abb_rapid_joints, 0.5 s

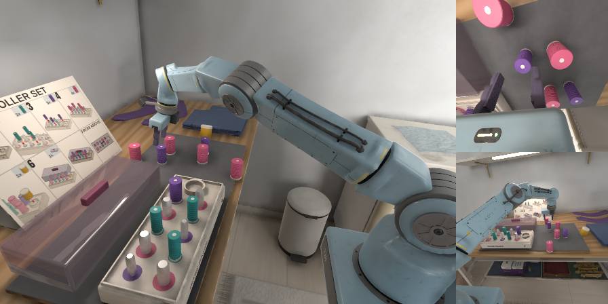R joints 19 68 -31 43 15 79 114, 709 -343 112, 18 0 -98, 0 -100 0, 49. Torso joints 526. Base. Camera 364 413 523, 13 -86 -50, -98 -19 7
MoveAbsJ [19.3,68.3,-31.4,43.1,15.0,79.0,114.2], vmax, fine, tool0;
g_MoveTo 49.4;
Set_torso [525.9];
Set_base [0.0,0.0,0.0];

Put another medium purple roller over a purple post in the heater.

MoveAbsJ [19.3,70.6,-30.6,44.3,17.2,74.8,114.7], vmax, fine, tool0;
